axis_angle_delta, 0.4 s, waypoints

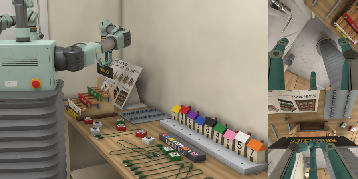R 571 -370 283, -4 2 -100, -98 18 4, 0, tips 0 -6 145, 5 2 145, -10 6 146. L 615 71 339, 0 0 -100, 0 -100 0, 142, tips 0 82 147, 71 -41 147, -71 -41 147. Base. Camera -1576 -348 666, 97 -9 -24, -9 -100 1

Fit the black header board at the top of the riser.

right position: 0.3 0.2 -1.0; rotation: 0.60 -0.79 -0.12 0.2; gripper: 3.6; thumb: 0.0 2.5 -1.8; index: -3.1 -1.7 -3.0; middle: 3.5 -2.1 -3.1
left position: 0.0 -0.1 0.0
base: 0.0 0.0 0.0
